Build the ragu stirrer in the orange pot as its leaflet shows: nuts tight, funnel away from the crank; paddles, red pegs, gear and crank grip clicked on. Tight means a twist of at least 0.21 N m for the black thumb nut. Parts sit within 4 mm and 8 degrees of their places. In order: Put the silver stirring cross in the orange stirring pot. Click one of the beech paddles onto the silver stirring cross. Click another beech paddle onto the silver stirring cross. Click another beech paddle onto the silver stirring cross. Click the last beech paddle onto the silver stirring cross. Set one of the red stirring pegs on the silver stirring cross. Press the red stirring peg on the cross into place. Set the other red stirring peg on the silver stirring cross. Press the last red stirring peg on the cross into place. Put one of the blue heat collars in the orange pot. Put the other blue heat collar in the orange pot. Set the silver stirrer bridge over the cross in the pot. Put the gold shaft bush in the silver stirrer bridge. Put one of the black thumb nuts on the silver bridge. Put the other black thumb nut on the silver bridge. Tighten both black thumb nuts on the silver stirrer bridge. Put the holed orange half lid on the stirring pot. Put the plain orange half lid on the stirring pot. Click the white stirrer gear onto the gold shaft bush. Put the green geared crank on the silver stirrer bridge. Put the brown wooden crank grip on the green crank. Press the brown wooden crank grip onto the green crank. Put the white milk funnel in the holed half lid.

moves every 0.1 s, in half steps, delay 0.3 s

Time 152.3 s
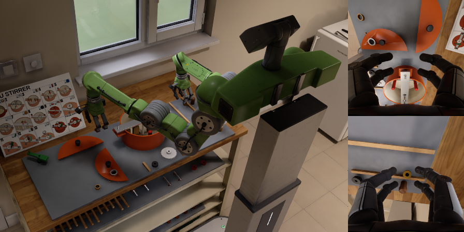C541 R533823664513599501434508575038t518473647i518527646m482527647r482473647e581754608 L429792565500600500443500582051t518534633i518466633m482465634r482534633e498741530

Re495510504
hold
hold
L504496501
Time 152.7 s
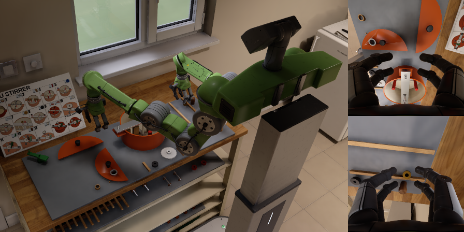C541 R534823664512599502434506575038t518473647i518527646m482527647r482473647e581754608 L430791565500600500443500582051t518534633i518466633m482465634r482534633e497742530

hold
hold
hold
hold
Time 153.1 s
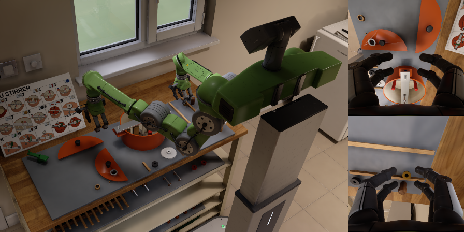C541 R533823664512599502434506575038t518473647i518527646m482527647r482473647e581755608 L430791566500600500443500582051t518534633i518466633m482465634r482534633e497742530

hold
hold
L504498501
hold
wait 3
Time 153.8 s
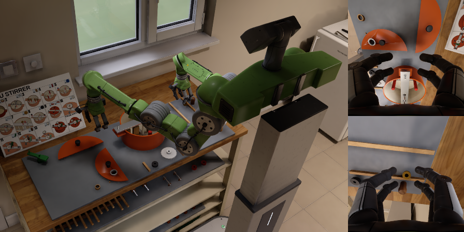C541 R534823664512599502434506575038t518473647i518527646m482527647r482473647e581755608 L430791566500600500443500582051t518534633i518466633m482465634r482534633e497742530

hold
R506498499
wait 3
R507508500498498503500
R510518500497498508500
R510530500497500508500
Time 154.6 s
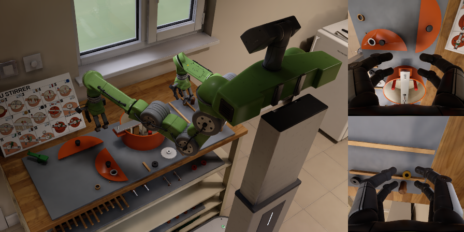C541 R534823664512599502434506575038t518473647i518527646m482527647r482473647e581755608 L430791566500600500443500582051t518534633i518466633m482465634r482534633e497742530

R507538500
R504534498
R501524498
R501512498
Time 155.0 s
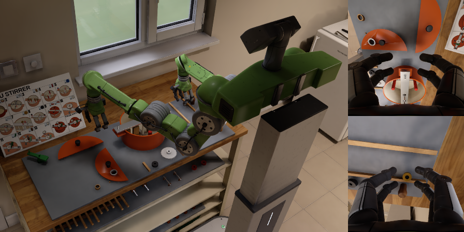C541 R535827664508600500433505574038t518473647i518527646m482527647r482473647e583758608 L430791566500600500443500582051t518534633i518466633m482465634r482534633e497742530

R504502498
R504498498
hold
Rm500491500r500509500
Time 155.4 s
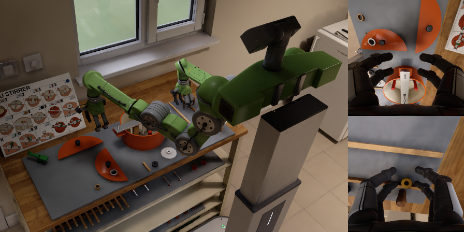C541 R535833664508600500433506574038t518473647i518527646m482527647r482473647e583759609 L430791566500600500443500582051t518534633i518466633m482465634r482534633e497742530

Rm500489500r500511500
hold
hold
Rm500495499r500506499
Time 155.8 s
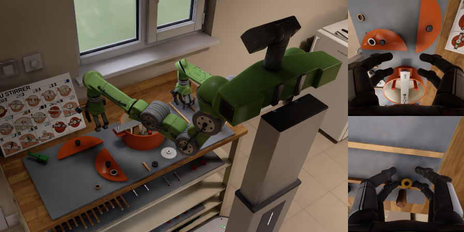C541 R535833664508600500433505574038t518473647i518527646m482523647r482477647e583759609 L430791566500600500443500582051t518534633i518466633m482465634r482534633e497742530

Rm500492498r500508498
Rm500490497r500510497
Rm500487496r500512496
Rm500486495r500514496
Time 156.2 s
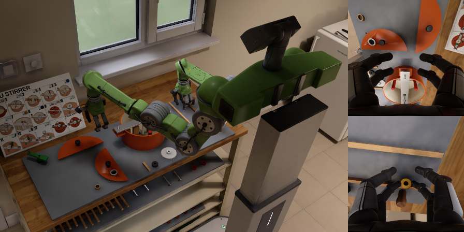C541 R535833664508600500433505574038t518473647i518527646m482519647r482481647e583759609 L430791566500600500443500582051t518534633i518466633m482465634r482534633e497742530

Rm500484494r500515495
hold
hold
R504480498
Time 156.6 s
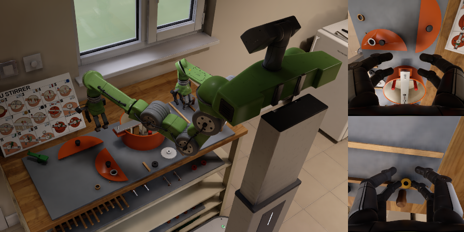C541 R535833664508600500433505574038t518473647i518527646m482518647r482482647e583759609 L430791566500600500443500582051t518534633i518466633m482465634r482534633e497742530

R499460494
R481442482501496503500
R461430468498492503500
R440424449497490505500
